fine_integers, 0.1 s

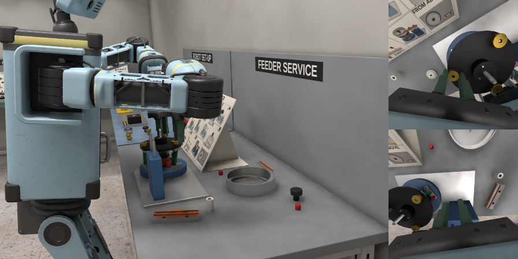R 320 -40 182, -1 1 -100, 17 -99 -1, 23. L 299 170 147, 0 0 -100, -66 -75 0, 25. Base. Camera 101 -1165 494, 23 94 -24, 97 -25 -6
32036,-3988,18240,-31231,-2650,158,2276,29913,16971,14724,-29352,11097,63,2504,0,0,0

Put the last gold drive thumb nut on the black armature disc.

32081,-3995,18218,-31228,-2650,168,2275,30075,16893,14729,-29911,9524,4,4004,0,-4,-1
